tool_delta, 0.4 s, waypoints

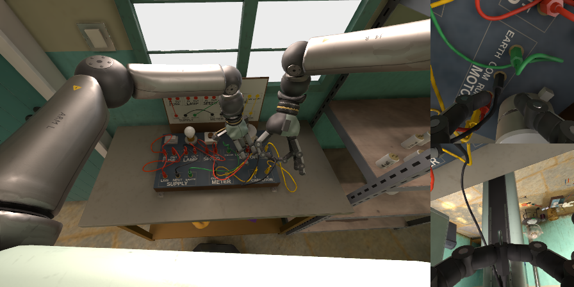R 175 449 266, -20 74 -64, 95 0 -30, 6, tips 0 -13 127, 23 78 145, 0 10 130, -23 82 144. L 94 569 424, 20 98 4, -45 6 89, 24, tips 0 22 145, 23 -103 129, 0 -20 147, -23 -102 129. Base. Head 2 53. Camera 663, 0 80 60, 100 0 0

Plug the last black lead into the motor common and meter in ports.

R500500500500500500494t500514492i500500500m500474480r500500500 L519501415493494517499t500499500i500500500m500500500r500500500 B500500500
